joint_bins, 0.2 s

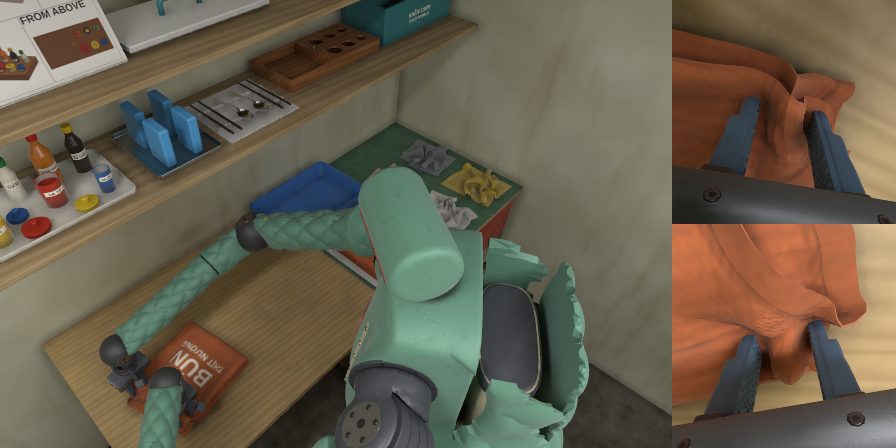R joints 63 19 -90 73 67 -74 -103, 834 -4 21, 0 -1 -100, 34 94 -1, 37. L joints 52 33 -85 101 56 -80 49, 655 57 21, 0 -1 -100, 35 94 -1, 37. Torso joints 871. Base. Camera 94 573 1440, 15 -69 -71, -98 -21 0

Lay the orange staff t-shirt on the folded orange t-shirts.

128 129 128 129 128 128 128 69 128 128 128 128 128 128 129 69 128 128 128 128
